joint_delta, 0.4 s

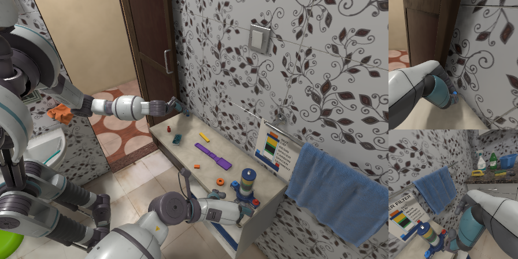R joints 25 68 -27 125 10 -49 128, 658 -332 968, 55 53 -64, 70 -72 1, 29, tips 24 24 134, 24 92 136, 8 54 93. L joints 19 36 -19 109 -19 -77 135, 671 424 799, 72 -2 -69, -3 -100 0, 0, tips 21 -45 153, 24 -73 155, 8 -54 93. Torso joints 510. Base. Camera 454 -675 1616, 18 73 -66, 96 -26 -3

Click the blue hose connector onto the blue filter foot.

R501501501501501500500501t500500500i500499500m500500500 L511502493528510482479501t502481493i503517494m500501493 B500500500
